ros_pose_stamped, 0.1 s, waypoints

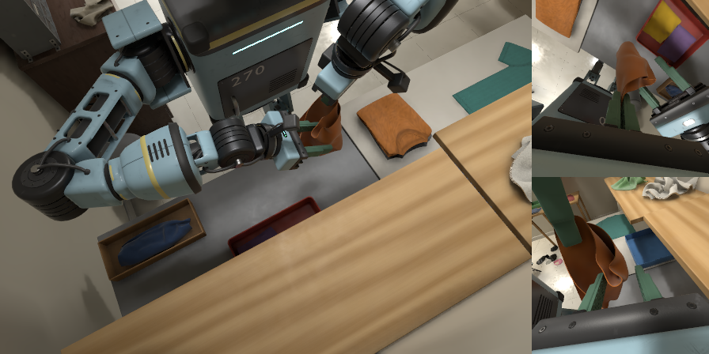R 352 -6 427, 12 86 -50, 99 -14 0, 48. L 313 32 499, -20 -6 -98, 34 -94 -1, 3. Base. Camera 610 -234 1045, -35 13 -93, 47 88 -6
right_pose: {position: {x: 0.3519, y: -0.0063, z: 0.4270}, orientation: {x: -0.651, y: -0.569, z: -0.379, w: 0.329}}
right_gripper: {position: 0.0478}
left_pose: {position: {x: 0.3131, y: 0.0316, z: 0.4985}, orientation: {x: 0.980, y: 0.170, z: -0.104, w: 0.013}}
left_gripper: {position: 0.0028}
base: {forward: 0.0000, left: 0.0000, turn_left: 0.000}

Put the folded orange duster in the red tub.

right_pose: {position: {x: 0.3511, y: -0.0046, z: 0.4311}, orientation: {x: -0.611, y: -0.556, z: -0.419, w: 0.378}}
right_gripper: {position: 0.0388}
left_pose: {position: {x: 0.3134, y: 0.0319, z: 0.4981}, orientation: {x: 0.981, y: 0.165, z: -0.106, w: 0.013}}
left_gripper: {position: 0.0033}
base: {forward: -0.0004, left: -0.0001, turn_left: 0.000}
